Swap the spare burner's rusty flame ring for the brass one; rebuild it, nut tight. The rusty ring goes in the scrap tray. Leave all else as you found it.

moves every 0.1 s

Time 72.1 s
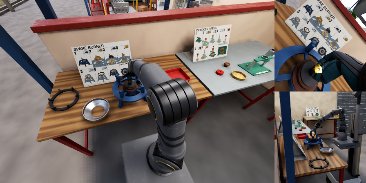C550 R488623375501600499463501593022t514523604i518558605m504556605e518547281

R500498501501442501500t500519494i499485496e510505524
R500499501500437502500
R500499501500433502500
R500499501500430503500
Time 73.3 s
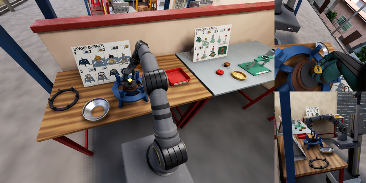C550 R488622375500600500422500437022t513522604i517557605m504556605e516568316

R501499500500497500500
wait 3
Rt500511497i500492498m500496498
Rt500501500i500499500m500499500
Rt500499500i500501500m500501500
Rt500499500i500501500m500502500
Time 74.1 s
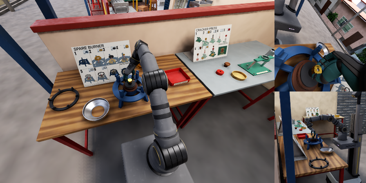C550 R488622375500600500423500436026t513520605i518559606m503557606e516569317

R501500500t500498500i500502500m500502500
Rt500498500i500502500m500503500
Rt500494500i500506500m500506500
Rt500495500i500504500
Rt500497500
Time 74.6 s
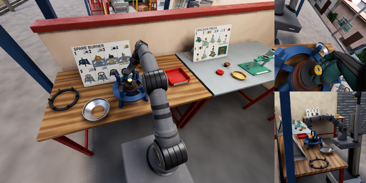C550 R488622375500600500423500436037t513515605i518564606m503563606e516569317

hold
R500499500500509500500
R500499500500529500500
R500499500500549500500
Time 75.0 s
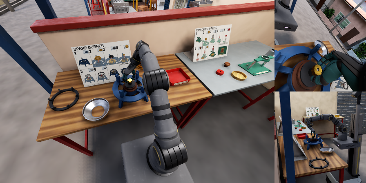C550 R488622375500600500414500448037t513514605i518564606m503564606e517567315

R501499500500562500500e505459454
R501499500500568501500
R502499500500570501500
R502499500500571501500
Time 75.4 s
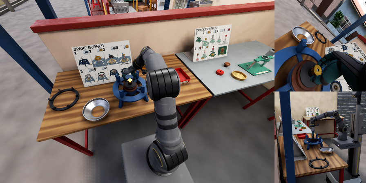C550 R488622375501600500401501517037t513514605i518564606m503564606e518555301

R502500499500571500500
R502500499500568500500
R501499500501563500500
R500499500502558500500
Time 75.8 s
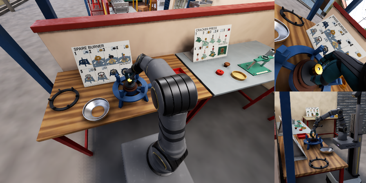C550 R489623375501600498438502578037t513514605i518564606m503564606e521548286

R499498501502554500500
R498498502502551500500e487499484
R498498502502551500500
R498498503502556500500
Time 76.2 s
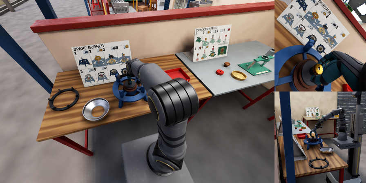C550 R488623374499600497489502599037t513514605i518564606m503564606e519547281

R500497503502562499500
R501496504502567498500
R501496503502570497500
R500496502502571497500
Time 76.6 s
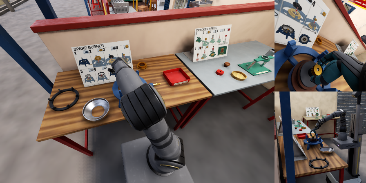C550 R489622375498600499555502583037t513514605i518564606m503564606e504552281

R499498501501571497500
R499499500500571498500
R499501499500569498500
R499502499499552499500
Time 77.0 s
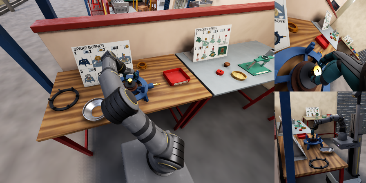C550 R489621375499600501597501523037t513514605i518564606m503564606e488565290

R499502499499531499500
hold
hold
hold
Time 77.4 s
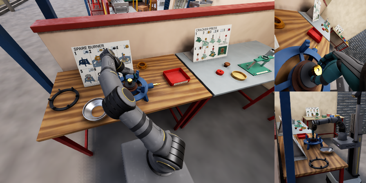C550 R488622375500600500600500505037t513514605i518564606m503564606e486571296

R501500500
Rt500503500i500497500m500497500
Rt500506500i500494500m500494500
Rt500506500
Rt500505500i500494500m500494500
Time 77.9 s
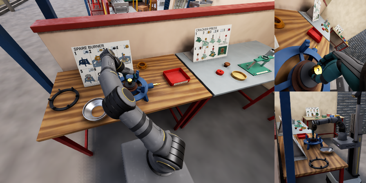C550 R488622375500600500600500505027t513519605i518559606m503559606e486571296

Rt500505500i500494500m500494500
Rt500499500i500499500m500494500
Rt500505499i500496499m500498499
Rt501513497i500491498m500497498
R500500500500498500500t501517496i500489497m500496498
R501499501500481500500m500495498
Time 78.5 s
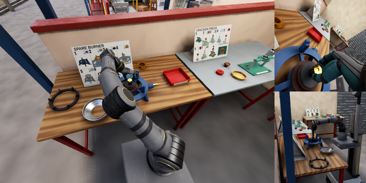C550 R488622375500600500600500505024t513521605i518557606m503556606e486571296

R501499501500461500500t501516496i499488497m500494498
R501499501500443500500
R501499500500434500500
R501499500500431500500t502518495m501494498
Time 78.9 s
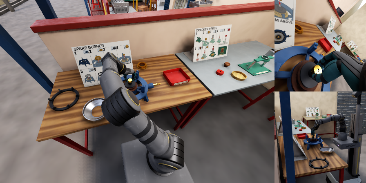C550 R489622375500600500586500551023t512520605i518556606m503555605e491561286

R501500500500430500500t503520494i500487496
R500500500500429500500t502522493i500486495m501494497
R500500500500429501500
R499500500501433501500m500494498
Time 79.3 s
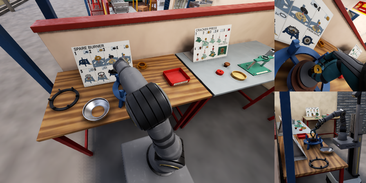C550 R488622375500600498528502596022t514521605i519556606m504555605e509550280

R500499500501439501500
R500499500502444500500
R500499500501446500500e523499512
R500499501501446501500
